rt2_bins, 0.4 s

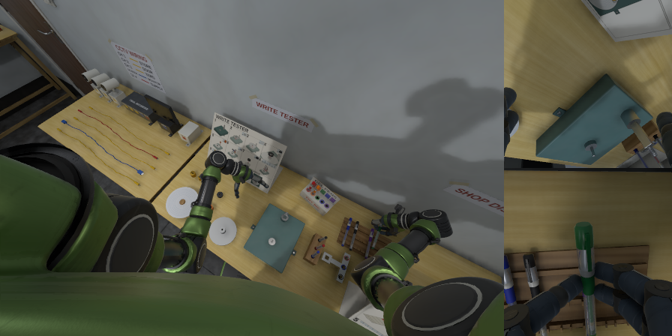R 433 -499 85, 1 -7 -100, -20 -98 7, 8, tips 0 -13 145, 12 13 146, -12 12 147. L 441 113 145, -15 -40 -90, 39 -86 31, 126, tips 0 75 145, 12 -74 147, -12 -74 147. Base. Camera 98 17 977, 48 13 -87, 26 -97 0

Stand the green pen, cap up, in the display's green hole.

0 142 176 147 133 78 152 255 128 128 128 128 128 128 128 128 128 128 128 128 128 128 128 0 128 128 128 128 128 128 128 128 128 128 128 128
